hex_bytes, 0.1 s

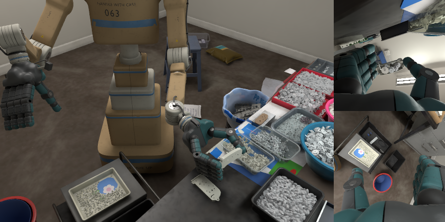R -450 584 707, 23 87 -43, -25 -37 -89, 156, tips 0 -96 181, 43 93 184, 14 93 184, -14 93 184, -43 93 184. L 190 639 547, 61 5 -79, 77 -29 57, 79, tips 0 55 180, 43 -51 184, 14 -51 184, -14 -51 184, -43 -51 184. Camera 1457, 0 63 78, 100 0 0

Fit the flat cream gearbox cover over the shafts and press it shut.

8008008008008008000008008008008008008008008008008008008008008008007FD8047F97F87E67F6969800800800800800800800800800800800800800800800
